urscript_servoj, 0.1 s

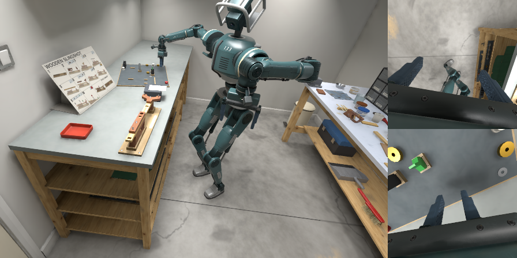R joints 73 103 -92 83 -83 72 9, 267 -654 68, 1 1 -100, -50 -87 -1, 34. L joints 9 107 -4 93 -73 95 -133, 353 535 268, -1 0 -100, 71 -71 -1, 110. Torso joints 429. Base. Camera 826 1043 690, -40 -71 -58, -90 42 10
servoj([1.2813, 1.7897, -1.6134, 1.4469, -1.4552, 1.2483, 0.1576]) # right
rq_move(177) # right
servoj([0.1602, 1.8705, -0.0683, 1.6276, -1.2729, 1.6577, -2.3230]) # left
rq_move(0) # left
set_torso([0.429])
set_base([0.000, 0.000, 0.0000])

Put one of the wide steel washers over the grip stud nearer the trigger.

servoj([1.2579, 1.7601, -1.6488, 1.2381, -1.3731, 1.2210, -0.0392]) # right
servoj([0.1584, 1.8708, -0.0667, 1.6273, -1.2728, 1.6576, -2.3229]) # left
set_base([0.000, 0.000, 0.0001])
